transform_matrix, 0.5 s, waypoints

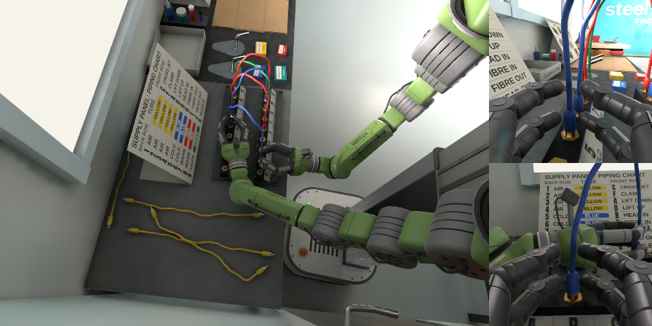R 431 -62 877, 99 8 7, 8 -100 0, 15, tips 18 -16 146, 18 15 146, -18 17 146, -18 -16 146. L 566 -172 879, 34 -94 5, -94 -34 -1, 15, tips 19 16 146, 18 -15 146, -18 -17 146, -18 16 146. Base. Camera 445 347 1776, 5 -39 -92, -98 -19 3
right matrix: -0.069 0.083 0.994 0.431 -0.003 -0.997 0.083 -0.062 0.998 0.003 0.069 0.877; gripper: 0.015; thumb: 0.018 -0.016 0.146; index: 0.018 0.015 0.146; middle: -0.018 0.017 0.146; ring: -0.018 -0.016 0.146
left matrix: -0.028 -0.940 0.340 0.566 0.040 -0.341 -0.939 -0.172 0.999 -0.013 0.047 0.879; gripper: 0.015; thumb: 0.019 0.016 0.146; index: 0.018 -0.015 0.146; middle: -0.018 -0.017 0.146; ring: -0.018 0.016 0.146
base: 0.000 0.000 0.000

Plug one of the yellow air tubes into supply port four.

right matrix: -0.071 0.083 0.994 0.413 -0.002 -0.997 0.083 -0.062 0.998 0.004 0.070 0.876; gripper: 0.023; thumb: 0.018 -0.020 0.147; index: 0.018 0.019 0.147; middle: -0.018 0.020 0.147; ring: -0.018 -0.019 0.147
left matrix: -0.027 -0.940 0.340 0.560 0.038 -0.341 -0.939 -0.157 0.999 -0.012 0.045 0.877; gripper: 0.022; thumb: 0.019 0.019 0.146; index: 0.018 -0.020 0.146; middle: -0.018 -0.019 0.146; ring: -0.018 0.019 0.147
